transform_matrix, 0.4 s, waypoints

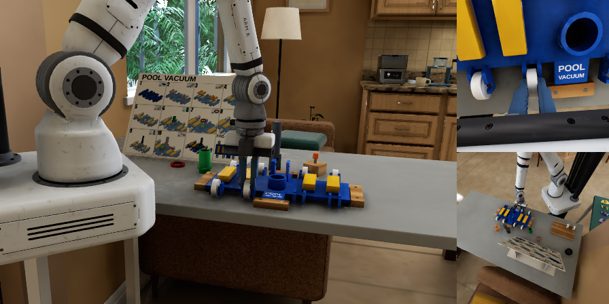R 434 22 864, 0 0 -100, 72 -70 0, 13. Base. Camera -60 -752 1169, 48 84 -24, 87 -49 2
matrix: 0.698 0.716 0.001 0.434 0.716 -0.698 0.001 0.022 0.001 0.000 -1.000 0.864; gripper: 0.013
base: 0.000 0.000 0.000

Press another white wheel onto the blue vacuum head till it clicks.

matrix: 0.690 0.724 0.001 0.434 0.724 -0.690 0.004 0.022 0.004 -0.003 -1.000 0.864; gripper: 0.000
